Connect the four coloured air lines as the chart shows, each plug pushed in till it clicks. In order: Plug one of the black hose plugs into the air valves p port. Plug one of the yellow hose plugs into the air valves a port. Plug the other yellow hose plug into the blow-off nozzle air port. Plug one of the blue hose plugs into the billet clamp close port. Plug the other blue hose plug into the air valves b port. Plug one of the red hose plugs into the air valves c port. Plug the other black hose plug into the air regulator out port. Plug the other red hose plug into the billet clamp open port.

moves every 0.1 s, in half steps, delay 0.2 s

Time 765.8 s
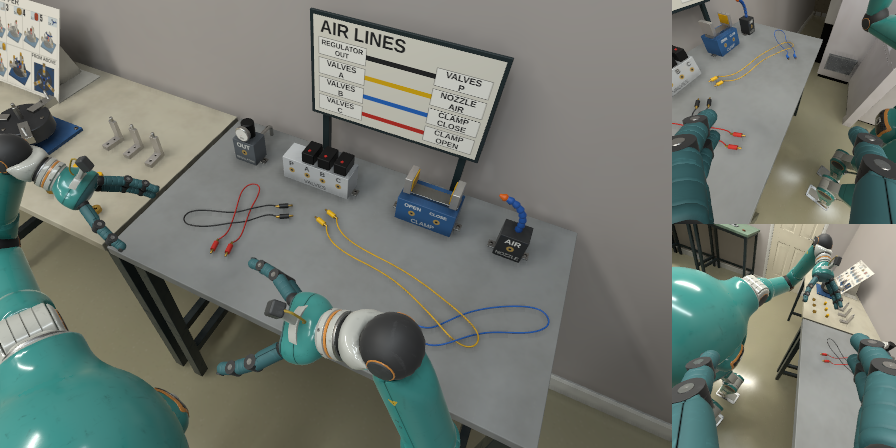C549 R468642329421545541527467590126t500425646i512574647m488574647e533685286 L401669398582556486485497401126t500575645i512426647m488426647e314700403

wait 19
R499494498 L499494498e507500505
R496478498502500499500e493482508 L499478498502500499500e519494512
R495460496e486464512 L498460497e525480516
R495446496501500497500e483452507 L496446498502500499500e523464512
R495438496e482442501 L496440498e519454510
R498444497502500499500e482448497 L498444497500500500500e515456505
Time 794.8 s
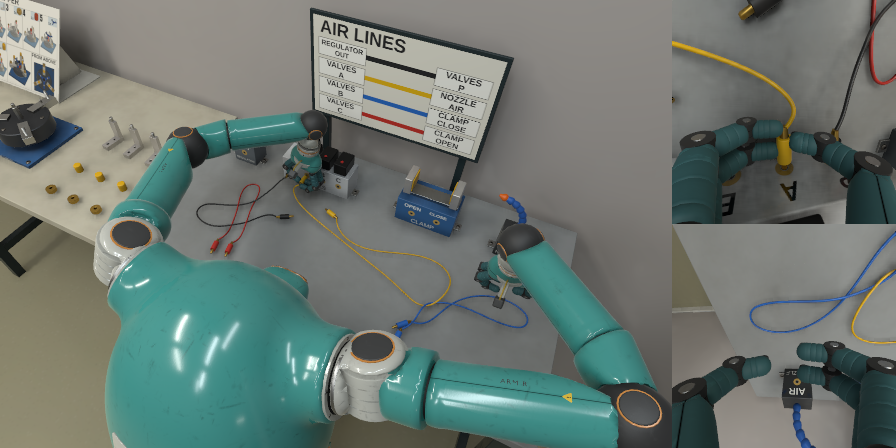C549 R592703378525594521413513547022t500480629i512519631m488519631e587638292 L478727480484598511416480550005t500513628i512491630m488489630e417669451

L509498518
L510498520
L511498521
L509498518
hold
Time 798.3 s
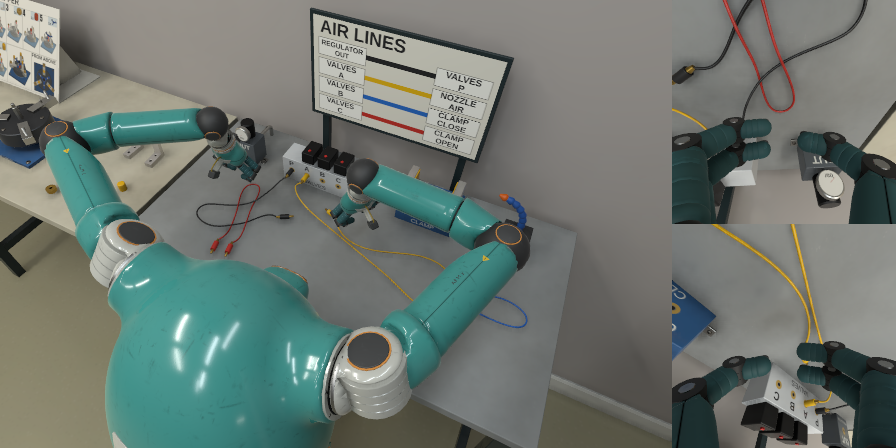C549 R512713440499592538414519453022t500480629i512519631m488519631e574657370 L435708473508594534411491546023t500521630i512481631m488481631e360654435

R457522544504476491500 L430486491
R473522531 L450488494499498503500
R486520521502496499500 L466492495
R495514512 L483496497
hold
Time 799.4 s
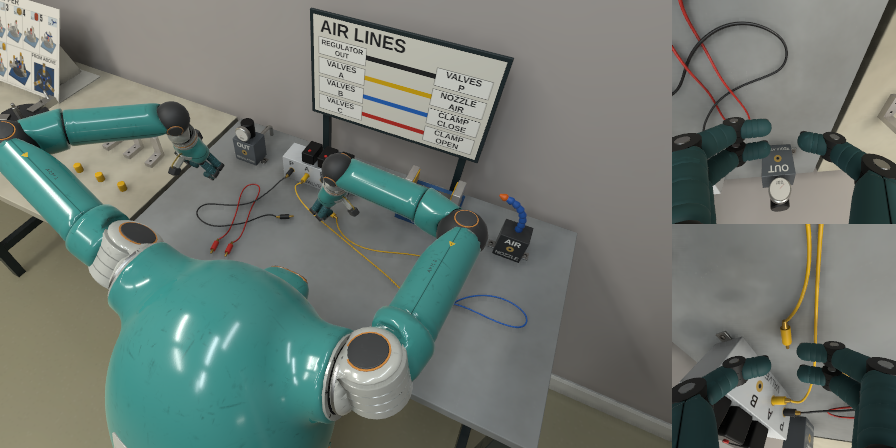C549 R500722453497593536427522435022t500480629i512519631m488519631e558662384 L415704470503594533411487544023t500521630i512481631m488481631e347641418

R503536510467498497500
R504536507476498497500 L500500500
R502530504487500497500
R501522502496500500500
R501516502
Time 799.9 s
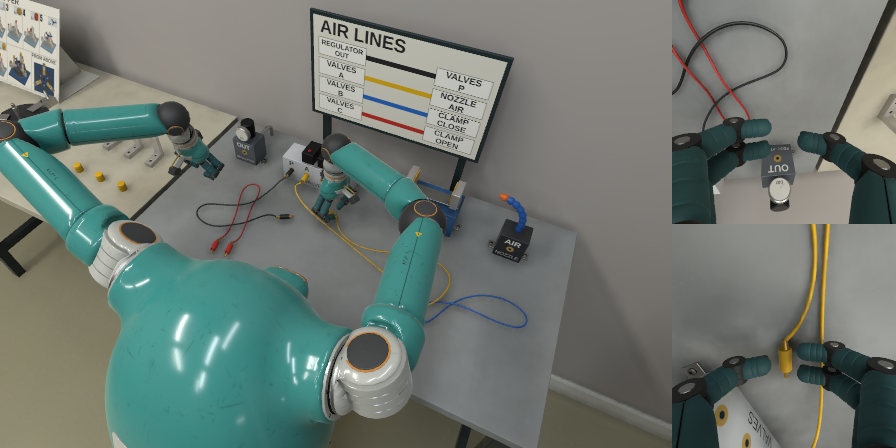C549 R501732456500600502429501430022t500480629i512519631m488519631e542666392 L415704470503594533411487544023t500521630i512481631m488481631e347641418

R500512500t500505500i500496500m500496500
R500506500i500495500m500495500
R500502500t500505500i500495500m500495500
Rt500503500i500495500m500495500
Rt500503500i500495500m500495500
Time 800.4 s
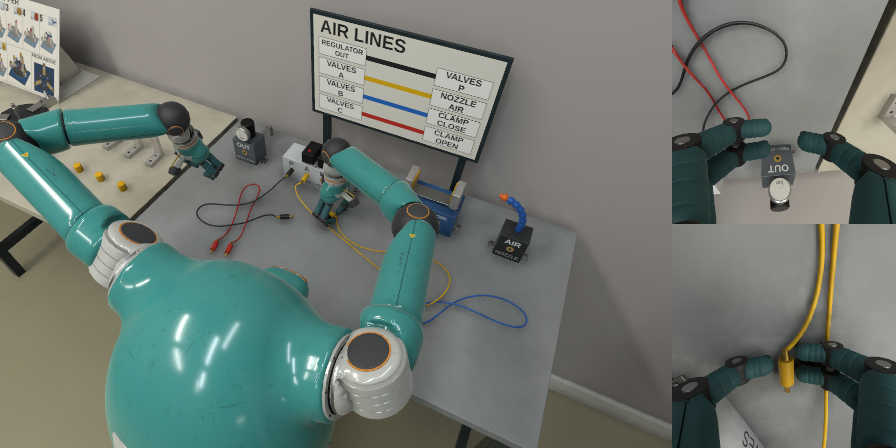C549 R501736456500600500429499429017t500483629i512517631m488517631e540669393 L415705470503594533411487544023t500521630i512481631m488481631e347641418

Ri500495500m500495500
Rt500498500i500495500m500501500
Ri500494499m500501499
Ri500494499
Ri500494500
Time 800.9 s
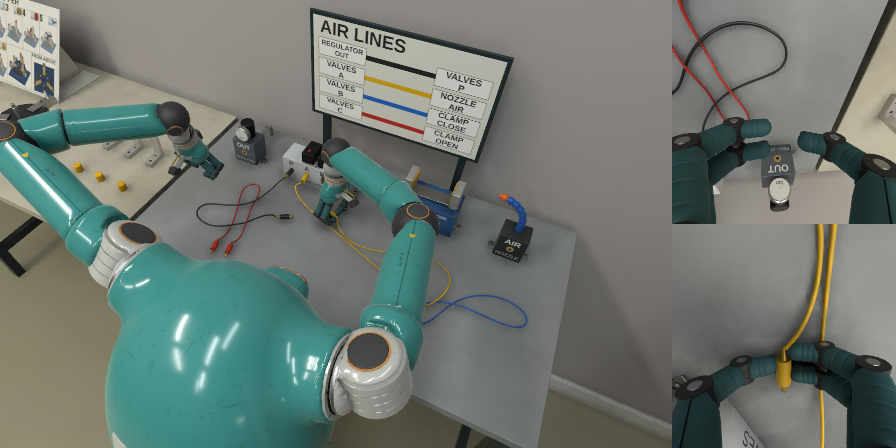C549 R501736456500600500429500430010t500485630i512511631m488513631e540669392 L415705470503594533411487544023t500521630i512481631m488481631e347641418

Rt500501500i500499500
Rt500504499i500499499m500498500
Rt500506498i500497498m500496499
Rt500507496i500496497m500495498
hold
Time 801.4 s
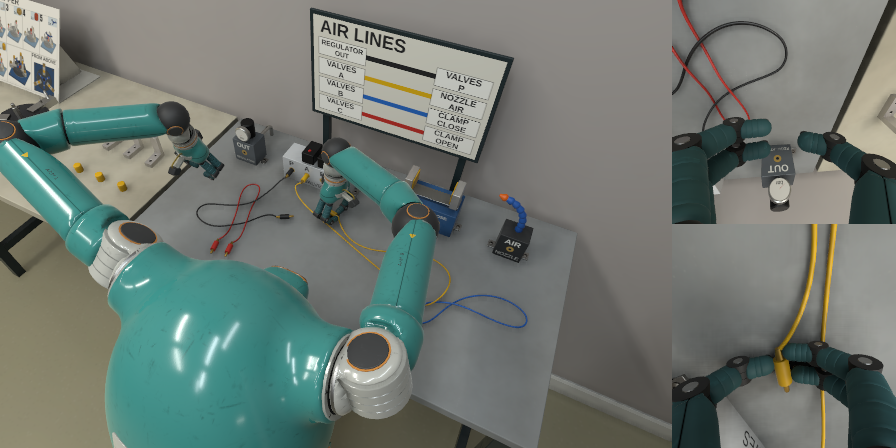C549 R501736456500600500429500430010t500483630i512507631m488514630e540669392 L415705470503594533411487544023t500521630i512481631m488481631e347641418

Rt500506497i500495497
hold
hold
hold
hold
